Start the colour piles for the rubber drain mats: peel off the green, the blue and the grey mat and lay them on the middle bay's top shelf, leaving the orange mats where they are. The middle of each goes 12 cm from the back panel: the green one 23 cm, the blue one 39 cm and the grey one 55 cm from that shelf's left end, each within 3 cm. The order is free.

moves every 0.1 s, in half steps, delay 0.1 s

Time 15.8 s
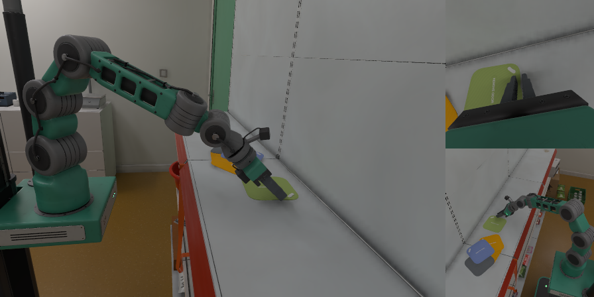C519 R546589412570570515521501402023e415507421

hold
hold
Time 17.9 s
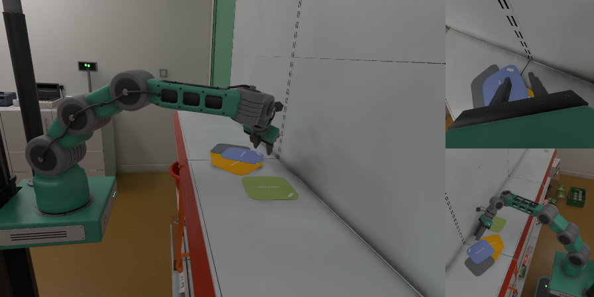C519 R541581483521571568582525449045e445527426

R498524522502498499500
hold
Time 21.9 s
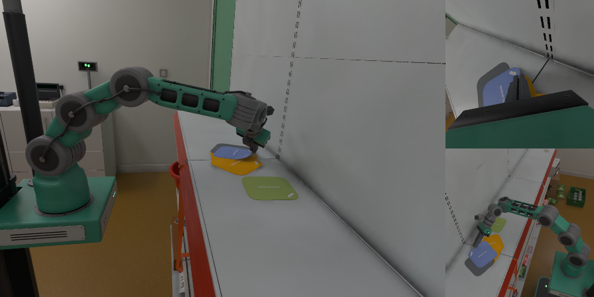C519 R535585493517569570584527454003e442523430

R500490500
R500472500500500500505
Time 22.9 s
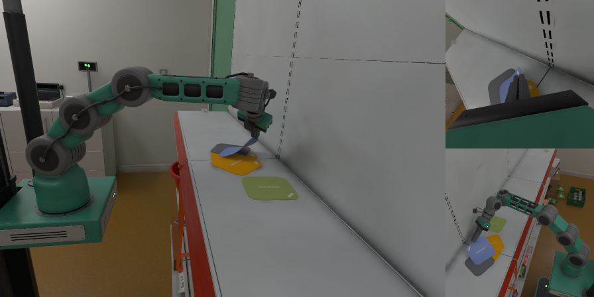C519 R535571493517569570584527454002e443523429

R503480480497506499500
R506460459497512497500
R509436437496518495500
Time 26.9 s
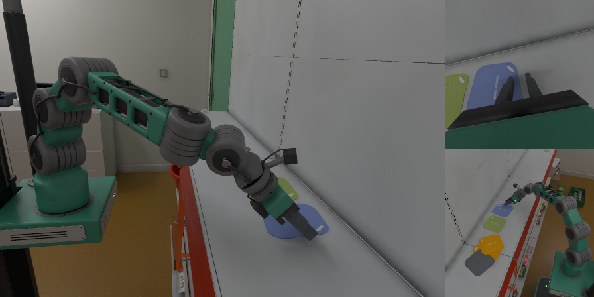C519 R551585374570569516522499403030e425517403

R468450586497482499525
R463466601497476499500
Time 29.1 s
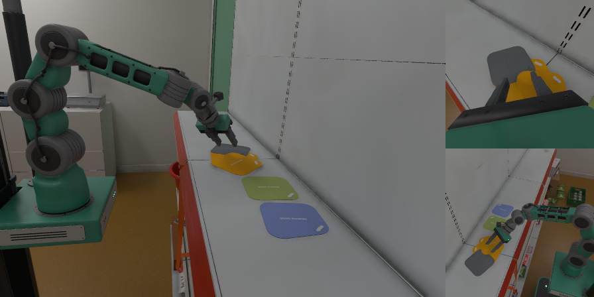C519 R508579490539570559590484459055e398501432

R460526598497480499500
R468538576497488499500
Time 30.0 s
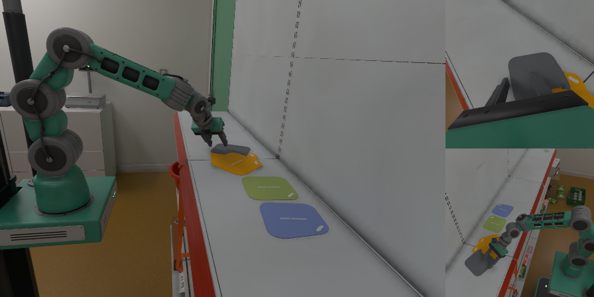C519 R500587509532571562594483471055e401502435

R494502500
R494506500502498499500
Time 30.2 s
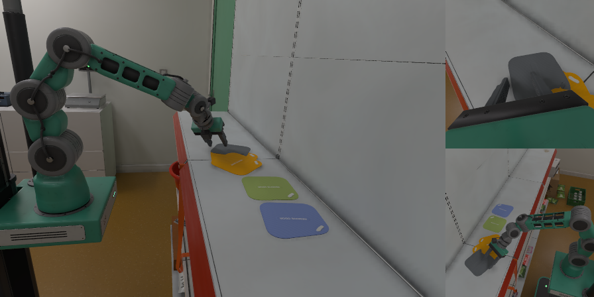C519 R500587509532571562594483471055e401502435

R496510500
R500512500
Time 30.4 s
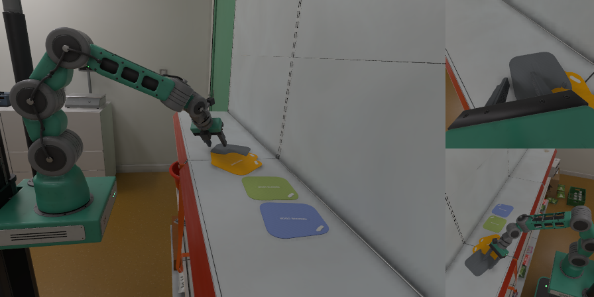C519 R499587509532571563594482471055e400502435

R500512500
R500512500
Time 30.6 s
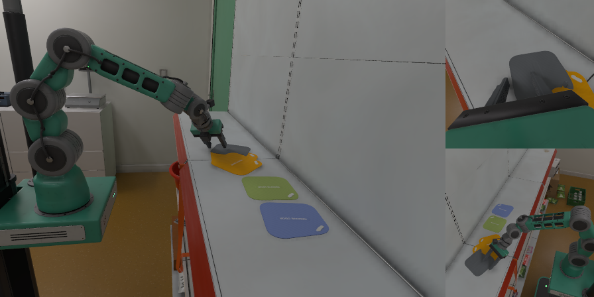C519 R499589509532570563594483472055e401503435

R500514500
R500500500
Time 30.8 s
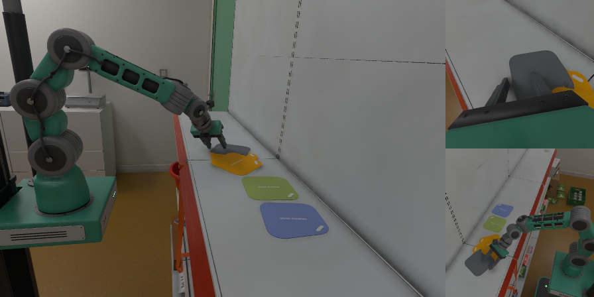C519 R499589509532570564594483472055e401503435

hold
hold
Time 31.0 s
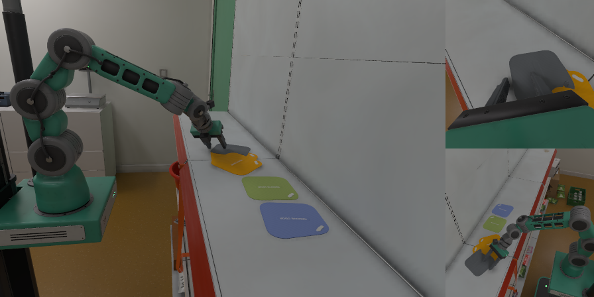C519 R499589509532570563594483472055e401503435

hold
hold
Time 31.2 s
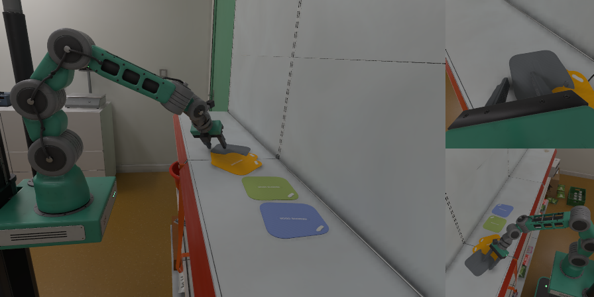C519 R499589509532570563594483472055e401503435

hold
R508500497
R513500495500500500490
R516496496
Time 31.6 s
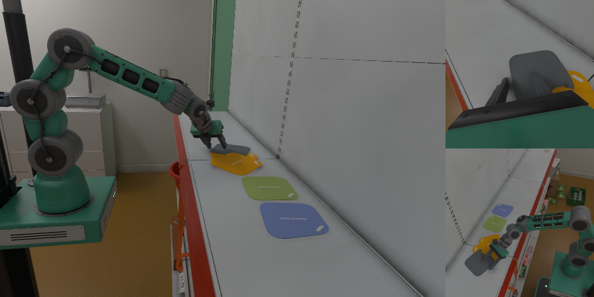C519 R500589509532570563594483472055e402503436

R512492498500500500480
R510486498
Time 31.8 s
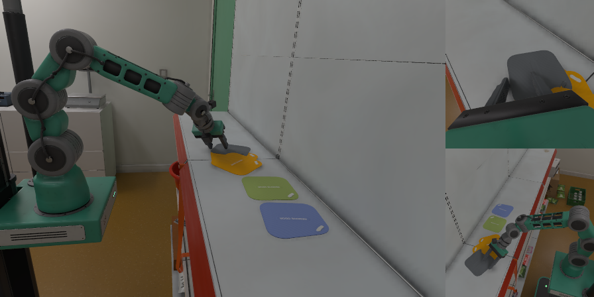C519 R501589508532571563594483472055e403503436

R509486497500500500476
R508484497
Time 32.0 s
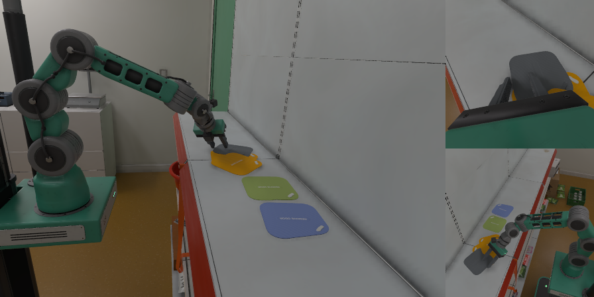C519 R502588508532571563594483472040e403503436

R506486498500500500477
R504490499
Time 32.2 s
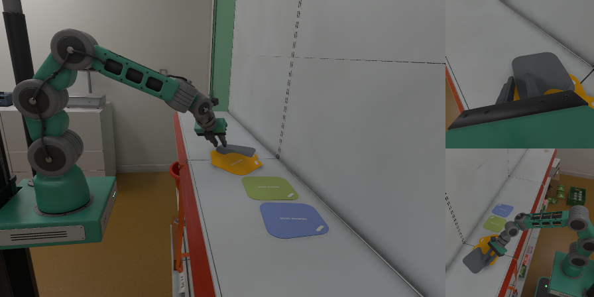C519 R503586508532571563594483472021e403503435

hold
hold
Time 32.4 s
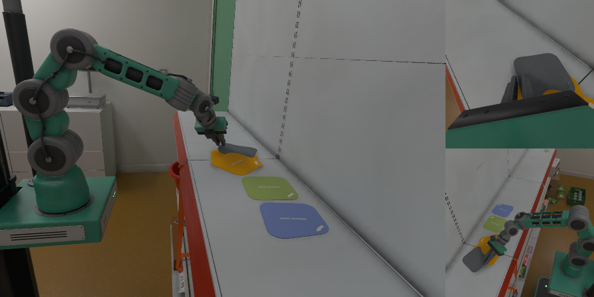C519 R503585508532571563594483472006e403503435

hold
hold
R500500500500500500497
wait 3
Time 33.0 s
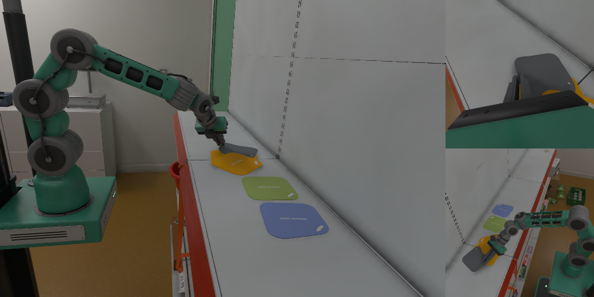C519 R503585508532571563594483472007e403503435

hold
hold
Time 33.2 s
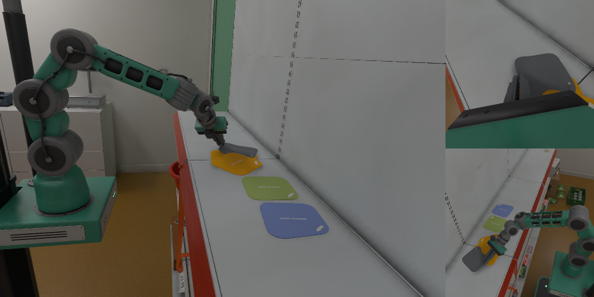C519 R503585508532571563594483472003e403503435

R500490500
R500470500
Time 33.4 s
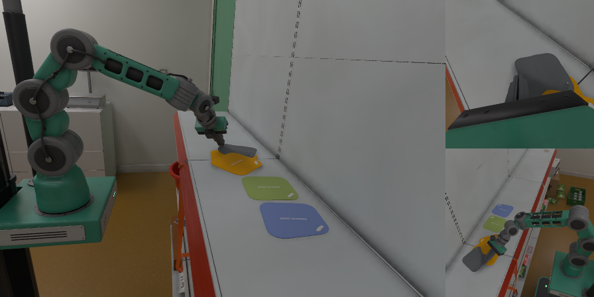C519 R503585508532571563594483472002e403503435

R500446500
R499428498
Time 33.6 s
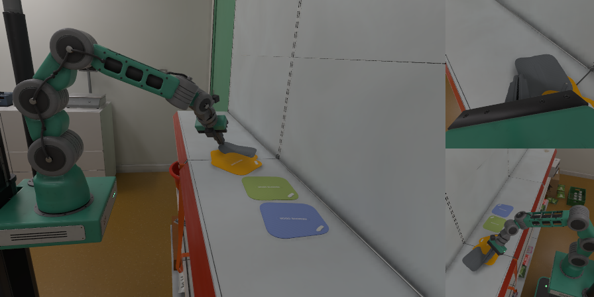C519 R503581508532570563594483472002e402502435

R500434500
R500462500
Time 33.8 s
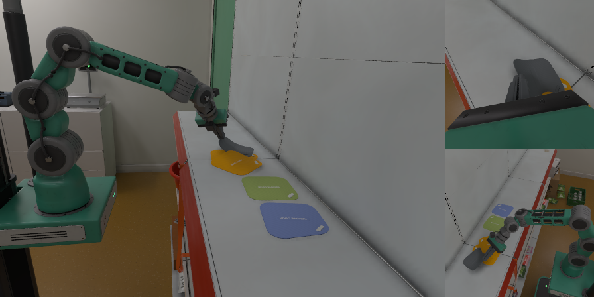C519 R503576508532571563594483472002e401502435

hold
hold
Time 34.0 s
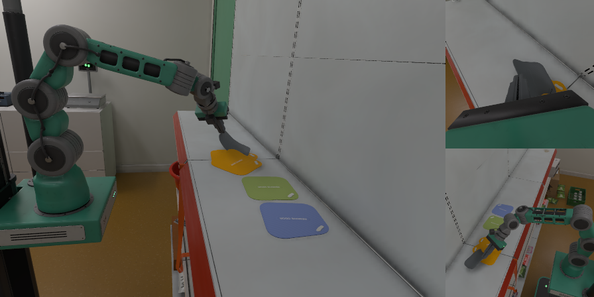C519 R503571508532571563594483472002e400501435

hold
R496470501502504499500
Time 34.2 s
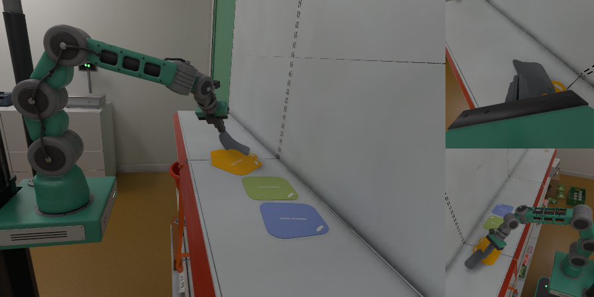C519 R503571508532571563594483472002e400501435

R491440503502510499500
R485406501504514499500
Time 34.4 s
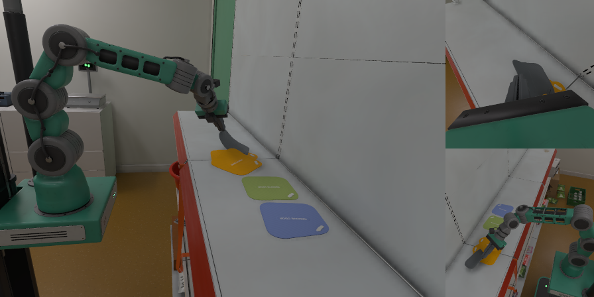C519 R503568508533570563594483470002e399501434

R485394495504518499500
R496398467506524498500
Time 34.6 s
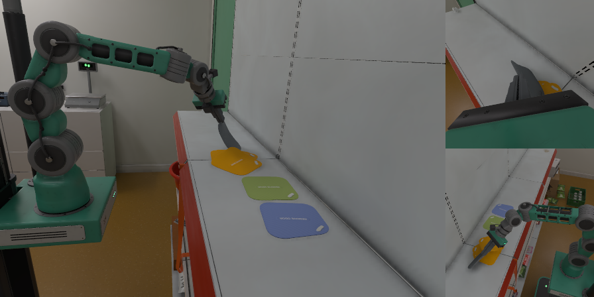C519 R501556508538569562591483463002e392499433

R510416434506528498500
R526450403506530498500
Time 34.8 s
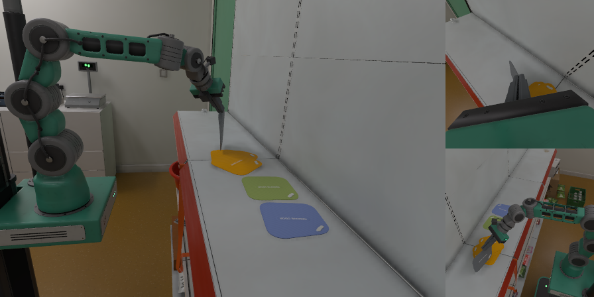C519 R501549504543568560589483457002e389498432

R536478389506530498500
R539498385506530498500
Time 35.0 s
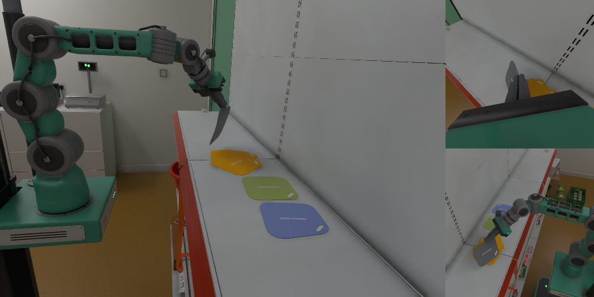C519 R504545494549566557584483448002e385498431

R539500381506530498500
R541500380506528498500
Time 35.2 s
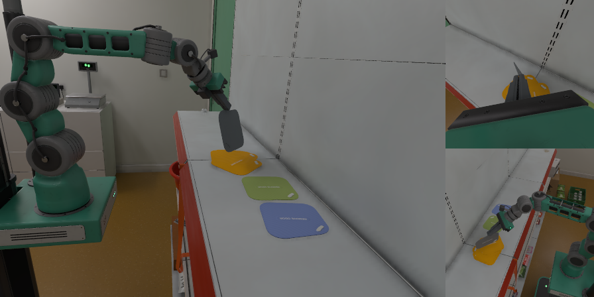C519 R507544483555565553578484439002e382498431

R541500380506528498500
R541500380505528496500
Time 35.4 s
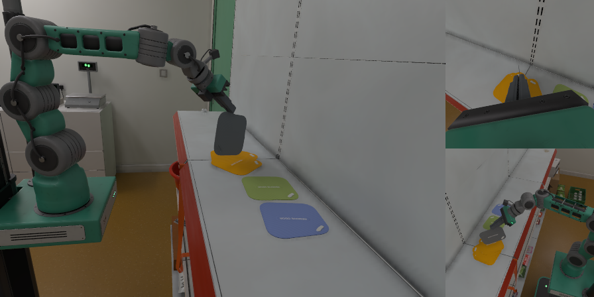C519 R511544471560563549572485432002e381498431

R537498382505528496500
R538498379506530498500
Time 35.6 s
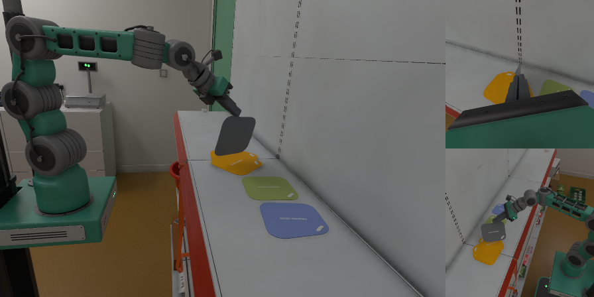C519 R516544456566561543563486424002e381498431

R539498381506530498500
R539500381506530498500
